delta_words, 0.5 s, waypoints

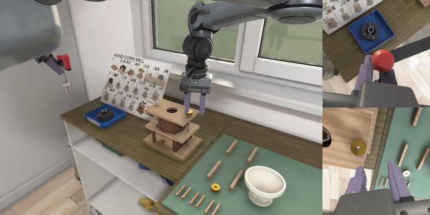R 100 380 664, 0 100 0, 96 0 -27, 38. L -438 322 930, 57 82 7, 12 0 -99, 15. Base. Camera 1366, -1 49 87, 100 3 0

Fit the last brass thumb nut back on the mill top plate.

R right 18 down 29 near 62 ccw 57 L up 1 tipaway 0 close 15 B500500500
